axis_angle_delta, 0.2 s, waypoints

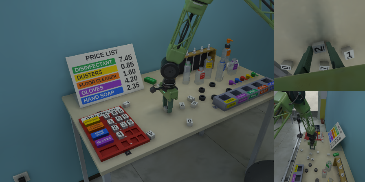R 769 10 831, 0 0 -100, 49 -87 0, 43. Base. Camera 787 985 1540, 12 -84 -52, -99 -13 -2

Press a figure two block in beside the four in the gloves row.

position: 0.0 0.0 0.0; rotation: 0.01 -1.00 -0.02 0.1
